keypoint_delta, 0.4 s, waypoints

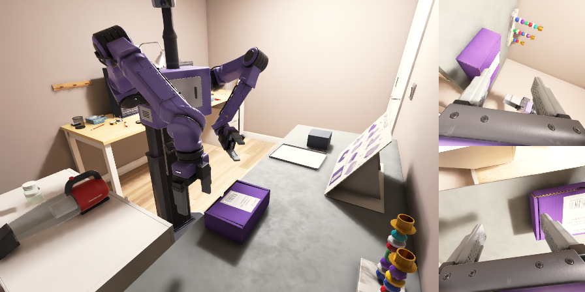R -75 374 490, 3 100 -2, 53 0 85, 94. L 68 383 809, 34 19 -92, 21 -97 -13, 70. Base. Camera 535, -1 41 91, 100 2 0

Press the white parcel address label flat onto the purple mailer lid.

done
